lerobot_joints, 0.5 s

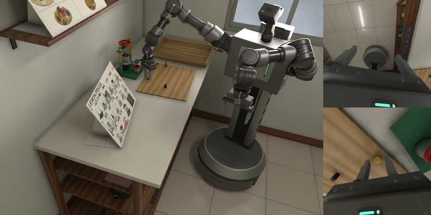R joints -26 123 -18 103 -37 20 -53, 362 -627 34, 0 0 -100, -21 -98 0, 40. L joints 126 0 -128 66 -72 48 152, 607 102 234, 0 0 -100, 0 -100 0, 110. Torso joints 626. Base. Camera 1576 373 1001, -64 -46 -62, -61 79 5
{"right_j1.pos": -26.0, "right_j2.pos": 123.3, "right_j3.pos": -18.5, "right_j4.pos": 102.9, "right_j5.pos": -37.3, "right_j6.pos": 19.8, "right_j7.pos": -52.7, "right_grip.pos": 37, "left_j1.pos": 126.4, "left_j2.pos": -0.2, "left_j3.pos": -127.6, "left_j4.pos": 66.3, "left_j5.pos": -71.5, "left_j6.pos": 47.9, "left_j7.pos": 151.9, "left_grip.pos": 100, "t1.pos": 626.5, "forward.pos": 0.0, "left.pos": 0.0, "turn_left.pos": 0.0}

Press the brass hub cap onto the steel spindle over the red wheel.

{"right_j1.pos": -27.5, "right_j2.pos": 122.5, "right_j3.pos": -17.8, "right_j4.pos": 102.7, "right_j5.pos": -36.8, "right_j6.pos": 18.7, "right_j7.pos": -52.7, "right_grip.pos": 37, "left_j1.pos": 126.4, "left_j2.pos": -0.2, "left_j3.pos": -127.6, "left_j4.pos": 66.3, "left_j5.pos": -71.5, "left_j6.pos": 47.9, "left_j7.pos": 151.9, "left_grip.pos": 100, "t1.pos": 626.5, "forward.pos": 0.0, "left.pos": 0.1, "turn_left.pos": 0.0}
